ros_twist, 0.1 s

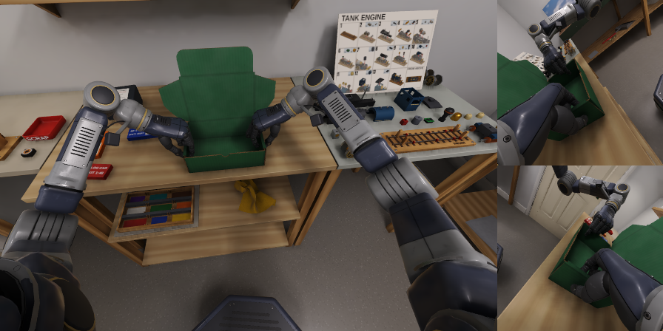R 571 0 863, -3 19 -98, -20 96 20, 8, tips 17 30 125, 17 53 122, 5 55 70, -10 43 55, -22 41 51. L 511 215 869, 4 -17 -98, -20 96 -18, 0, tips 16 -38 123, 16 -58 125, 6 -46 62, -10 -43 56, -22 -42 51. Base. Camera 106 5 1313, 64 4 -77, 6 -100 0

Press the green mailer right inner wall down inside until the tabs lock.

right_twist: {linear: {x: 0.004, y: -0.001, z: 0.104}, angular: {x: -0.17, y: -0.07, z: 0.00}}
right_gripper: {position: 0.000}
right_thumb: {thumb_x: 0.000, thumb_y: 0.000, thumb_z: 0.000}
right_index: {index_x: 0.000, index_y: 0.010, index_z: 0.000}
right_middle: {middle_x: 0.000, middle_y: 0.000, middle_z: 0.000}
right_ring: {ring_x: 0.000, ring_y: 0.000, ring_z: 0.000}
right_little: {little_x: 0.000, little_y: 0.000, little_z: 0.000}
left_twist: {linear: {x: 0.000, y: 0.000, z: 0.000}, angular: {x: 0.00, y: 0.00, z: 0.00}}
left_gripper: {position: 0.000}
left_thumb: {thumb_x: 0.000, thumb_y: 0.000, thumb_z: 0.000}
left_index: {index_x: 0.000, index_y: 0.000, index_z: 0.000}
left_middle: {middle_x: 0.000, middle_y: 0.000, middle_z: 0.000}
left_ring: {ring_x: 0.000, ring_y: 0.000, ring_z: 0.000}
left_little: {little_x: 0.000, little_y: 0.000, little_z: 0.000}
cmd_vel: {linear: {x: 0.000, y: 0.000}, angular: {z: 0.00}}
